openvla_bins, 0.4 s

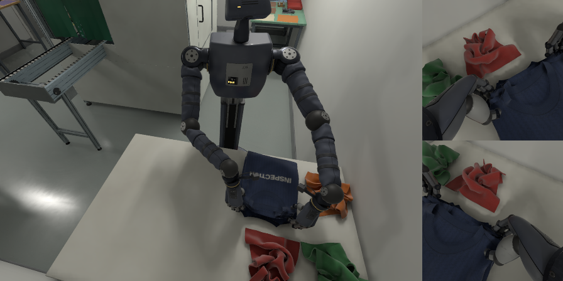R 148 273 927, 40 33 86, -14 95 -29, 30, tips 15 24 124, 21 69 125, 4 69 125, -13 70 121, -28 72 109. L 353 319 886, -15 21 97, 37 -90 25, 30, tips 15 -24 124, 21 -70 125, 4 -70 125, -13 -71 122, -28 -72 109. Base. Camera 1767, -1 -66 -75

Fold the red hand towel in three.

123 139 116 113 124 131 79 128 128 128 128 128 128 128 128 128 128 128 128 128 128 128 123 139 116 113 125 131 80 128 128 128 128 128 128 128 128 128 128 129 128 128 128 128 128 128 128
